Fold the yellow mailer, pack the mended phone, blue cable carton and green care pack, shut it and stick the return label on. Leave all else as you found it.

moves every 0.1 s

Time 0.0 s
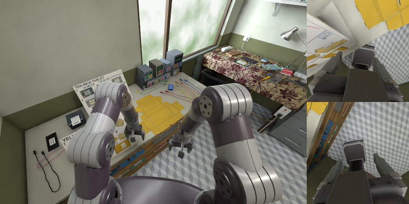C546 R534679324500600500600500491094e539557299 L468696349500600499600500491094e464574324

R500499499 L500499499
L501494497
L503487494
L503487494
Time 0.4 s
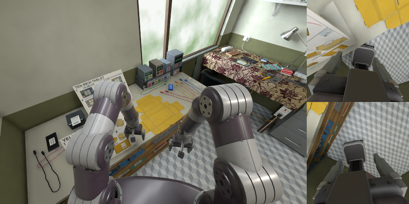C546 R534679324500600500600500491094e539557299 L468694348500600499600500491094e464572322

hold
L500498498
hold
hold
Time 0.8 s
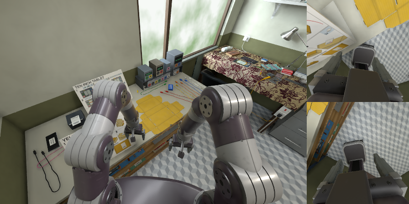C546 R534679324500600500600500491094e539557299 L468692348500600499600500491094e464570321

hold
hold
L501499499
hold
L500499499
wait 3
B502496503
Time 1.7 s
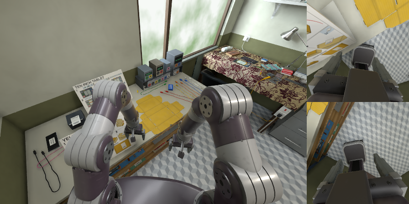C546 R534679324500600500600500491094e539557299 L469692348500600499600500491094e464570321

B504489509
B507482515
B510475520
B514468526
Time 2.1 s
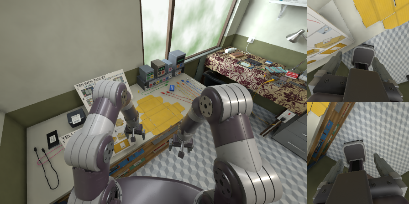C546 R535679324500600500600500491094e541557300 L469692348500600499600500491094e466570321

B516462531
B519456535
L501499499 B521451540
B524446544
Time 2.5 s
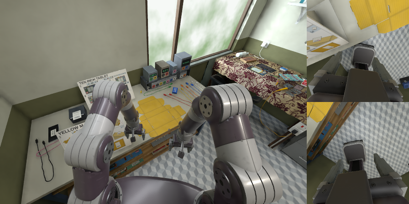C546 R535679324500600500600500491094e539557300 L469692348500600499600500491094e465570321

B525443547
B527440550
B528437552
B529434554
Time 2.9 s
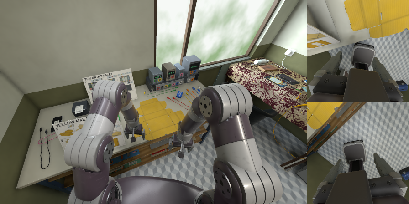C546 R534679324500600500600500491094e539557300 L469692348500600499600500491094e464570321

B529434554
B530434554
B530435554
B529435554
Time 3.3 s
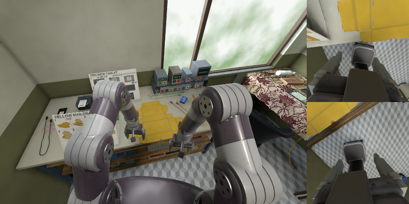C546 R534679324500600500600500491094e541557302 L469692348500600499600500491094e466570322

B528437552
B527440549
B525444546
B523448543
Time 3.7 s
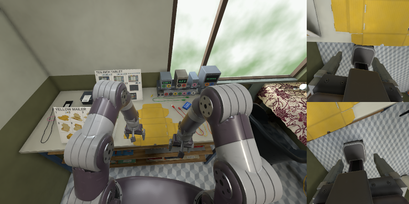C546 R534679324500600500600500491094e538557299 L468692348500600499600500491094e463570321

B520452539
B518458534
B515464529
B512470524
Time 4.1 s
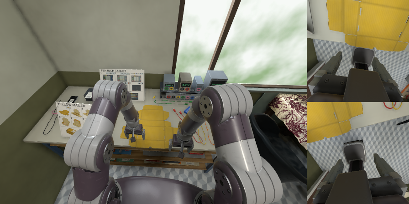C546 R534679324500600500600500491094e538557299 L468692348500600499600500491094e463570321

B509477519
B507484514
B504491507
hold
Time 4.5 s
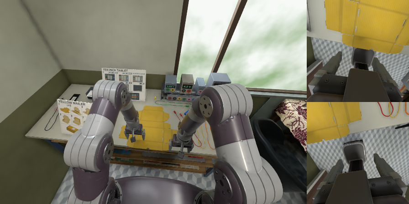C546 R534679324500600500600500491094e538557299 L468692347500600499600500491094e463570320

hold
hold
hold
hold
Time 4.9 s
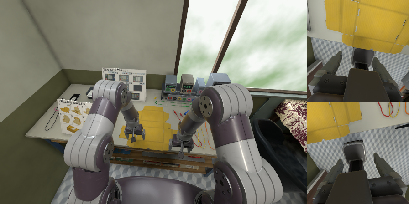C546 R534679324500600500600500491094e539557299 L469692348500600499600500491094e464570321

hold
R500503499e500504500 L500503499e500504500
R500510499e500511500 L500510499e500511500
R500518499e500519501 L500518499e500519501
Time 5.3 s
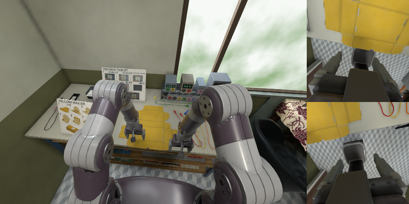C546 R534680324500600500600500491094e539557299 L469692348500600499600500491094e464570321

R500524499e499524503 L500524499e500524502
R500525499e499525503 L500525499e500525502
R500523499e500523501 L500523499e500524501
R500522499e500523501 L500522499e500523500
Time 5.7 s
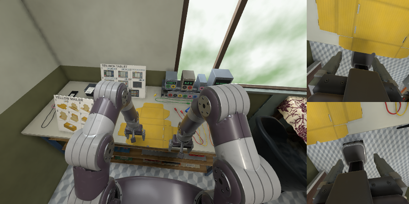C546 R534681324500600500600500491094e539558300 L469694348500600499600500491094e464571321

R500522499e500523501 L500522498e500523501
R500520499e500522500 L500520499e500521500
R500516499e501518497 L500516499e500518498
R500509499e501512495 L500509499e499512497
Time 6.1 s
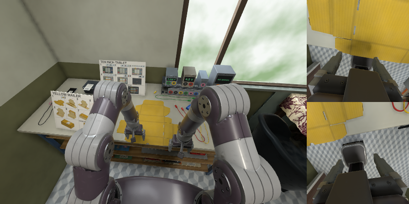C546 R534680324500600500600500491094e539558300 L469693348500600499600500491094e464571321

hold
hold
R500500499
hold
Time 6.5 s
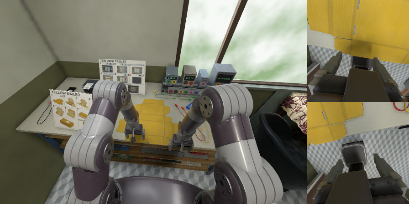C546 R534679324500600500600500491094e539557299 L469692348500600499600500491094e464570321

hold
R503503519501500501460 L492499518502500499460
R506507540503500501460 L483499537503500498460
R507510550503500501460 L479500546503500498460
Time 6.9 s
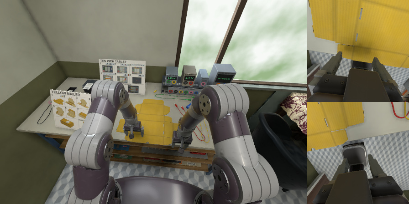C546 R535681333499600502600501491054e540560304 L465692356501600501600499490094e461572324

R507510551504500501460 L479500546504500498500
R508509550504500501460 L479499544505500498460
R508508549504500501479 L479498544505500498460
R508508549504500501500 L479498544505500498460
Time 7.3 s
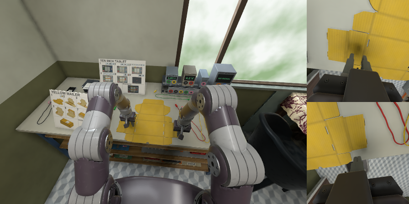C546 R538685353497600506600503491000e543569313 L457692375505600506599496490013e454578329

R507509550505501501500 L479499545505500498500
R507509550505501501500 L479499545505500498500
R508509550504500501500 L481499541504500499500
R508508550504500501500 L488499525503499499500
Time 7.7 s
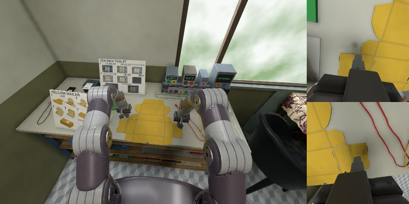C546 R542689375496599511599505490000e545580322 L448692393508599512599493490000e448588335

R507508546504500501500 L496499509
R505504529504500501500 L500498500501500500500
hold
hold
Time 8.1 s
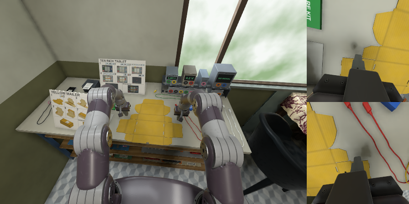C546 R543692387495599514599507490000e547589326 L447692396508599513599493490000e447589335

R500499499
R500502500 L500501500
R501511500 L501512500
R501519500 L501522499
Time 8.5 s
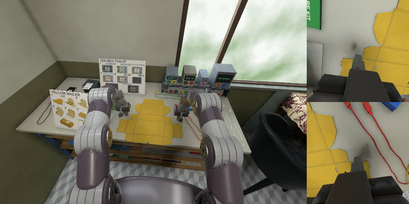C546 R544693388495599515599507491000e547590327 L447694396508599513599493490000e447591336

R501521500 L501524498
R502517497 L503517496
R507508486 L510508483501499501500
R513502476500499500500 L518503471
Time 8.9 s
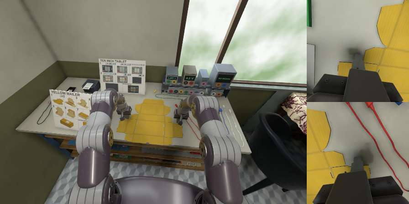C546 R545700386495599515599507490000e548594328 L449701394508599514599494491000e448594336

R517503472499498500500 L522503466499498500500
R519503475499498500500 L522503467
R520502477499498500500 L521503470499498499500
R520502477 L521503470499498499500
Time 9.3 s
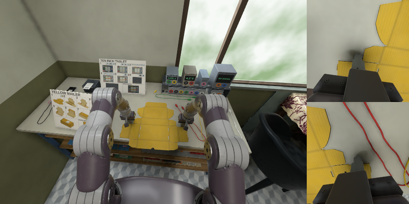C546 R552700377494599515600507493000e553588325 L456701382507599515600494493000e453587333

R520502477499498500500 L521504470498498499500
R520502478 L521504470498498499500
R520502478499498499500 L521504470498498499500
R519502479 L518504473
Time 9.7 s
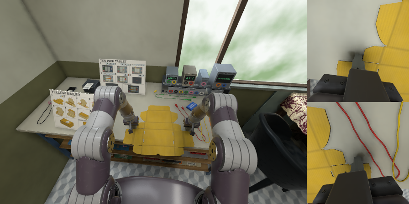C546 R559700369494599515600507495000e558585322 L463701372506599516600495496000e458582330

R512502486499499500500 L502504484
L487504496
R502502497 L485504500
L490504500
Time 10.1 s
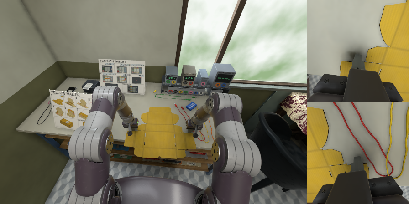C546 R561700366493599515600508496000e559584322 L461701369507599514600493496000e456582329

hold
hold
R496481497500502498540 L499487509501500497540
R490464494500505497540 L502472520501501493540
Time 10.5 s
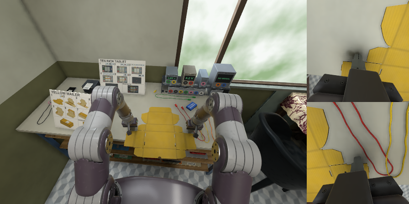C546 R561698365494599514600507495006e558582320 L461700370509599514600491497015e454581328

R480466487501511494540 L507470526503502486527
R472484477502516492540 L512481528504503481500
R466493475502518492540 L515487531505504477500
R464496474502518493519 L516488532505504476500
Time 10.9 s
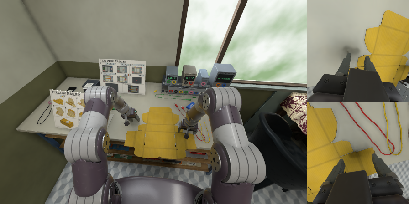C546 R551689358507598517597498475086e547571314 L466691383534592517594467492042e449583329

R464499475504519492500 L515490533506504476500
R460504478507521493500 L513501533506504479500
R455509483511522496500 L510511529504503483500
R453514488514521498500 L506509518503501490500
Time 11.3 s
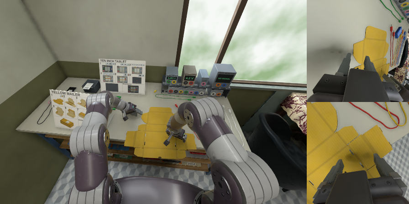C546 R533690349522595522585493447094e531575303 L471691397560577520580442484042e443598335

R457515492514519499500 L502503506
R474509495509512500500
Re496508494 Le500501501
hold
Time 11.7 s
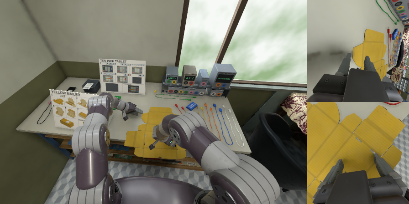C546 R521694347528591530574500432094e523583297 L472691398563575521578439484042e443600336

hold
R501509499 L501504499500500500500
R501517498 L500510498499501500500
R501512499503500500500
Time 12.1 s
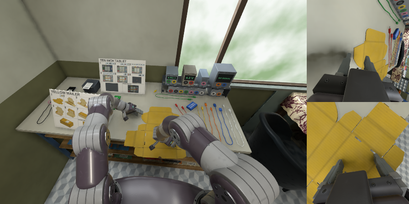C546 R521698347528591530574500432094e523585298 L472693398563575521578439484042e443602336

R501503499507500500500 L500502499
R502502498508500500500
R502502498508500500500 L503500499
R501502499505500500500 L509499499
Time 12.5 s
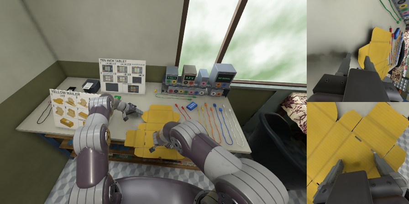C546 R522697347528587540574507433094e524588293 L472694398563575520578439484042e443603337

L517499499
L521499499
R502503499499500501500 L520499498
R502504499496500501500 L515497498
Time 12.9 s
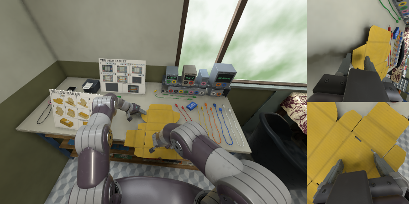C546 R521697347528587541574508433094e524588292 L478694398563575520578439484042e447602337

R502505499493500501500 L510495499
R501506500492500501500 L508494499500500499500
R501506500492499501500 L509495499500499499500
R501506500 L514499501496495498500
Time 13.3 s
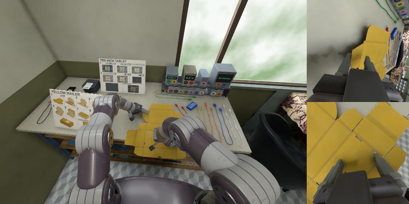C546 R522698347528591531573501432094e523586298 L483692398563575521578439484043e449600336

L518503502492491496500
L513503501493492497500
R501505499499499500500 L506501500
hold
